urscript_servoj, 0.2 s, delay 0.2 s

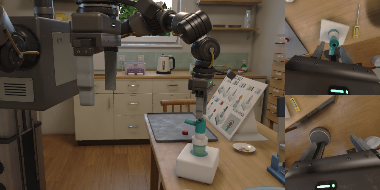R joints -13 136 22 122 -65 38 146, 389 -418 360, 0 0 -100, 0 -100 0, 110. L joints 109 -10 -117 60 -72 32 145, 594 -6 211, 0 0 -100, -27 -96 0, 50. Torso joints 736. Base. Camera 525 -812 442, -16 96 -21, 99 16 1
servoj([-0.2193, 2.3749, 0.3781, 2.1352, -1.1280, 0.6687, 2.5418]) # right
rq_move(0) # right
servoj([1.9094, -0.1728, -2.0491, 1.0535, -1.2610, 0.5504, 2.5269]) # left
rq_move(139) # left
set_torso([0.736])
set_base([0.000, 0.000, 0.0000])

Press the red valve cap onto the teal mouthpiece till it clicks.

servoj([-0.2177, 2.3762, 0.3791, 2.1354, -1.1286, 0.6706, 2.5425]) # right
servoj([1.9491, 0.0271, -2.0023, 1.2934, -1.2694, 0.4740, 2.5412]) # left
rq_move(151) # left
set_torso([0.735])
set_base([0.000, 0.000, -0.0005])
